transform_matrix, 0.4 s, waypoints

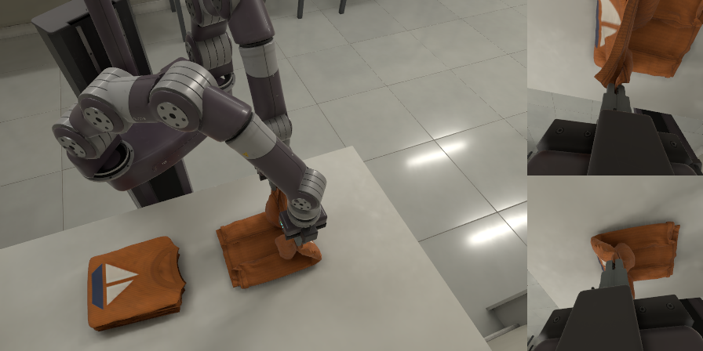R 525 -20 981, 2 3 -100, -54 -84 -4, 3. L 380 72 978, 2 4 -100, -52 -85 -4, 4. Base. Camera 667 -348 1732, -36 46 -82, 79 61 0
right matrix: 0.843 -0.538 0.021 0.525 -0.539 -0.842 0.034 -0.020 -0.001 -0.040 -0.999 0.981; gripper: 0.003
left matrix: 0.853 -0.522 0.017 0.380 -0.522 -0.852 0.040 0.072 -0.007 -0.043 -0.999 0.978; gripper: 0.004
base: 0.000 0.000 0.000

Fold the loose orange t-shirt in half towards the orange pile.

right matrix: 0.847 -0.526 0.077 0.506 -0.532 -0.838 0.127 -0.060 -0.002 -0.148 -0.989 0.961; gripper: 0.000
left matrix: 0.849 -0.524 0.072 0.355 -0.529 -0.841 0.117 0.040 0.000 -0.137 -0.991 0.958; gripper: 0.000
base: 0.000 0.001 0.001
